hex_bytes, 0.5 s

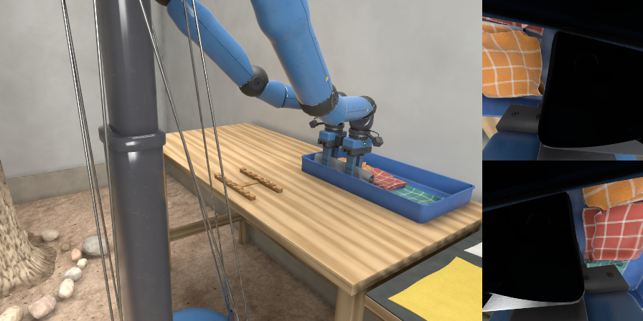R 387 424 1126, -5 100 -3, 84 6 54, 21. L 327 425 1218, -5 100 -3, -84 -6 -54, 21. Base. Camera 478, 0 32 95, 100 -1 0

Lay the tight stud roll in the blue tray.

80585286D7CA80B7FDD537FD7B186582F7F9801D45800800800
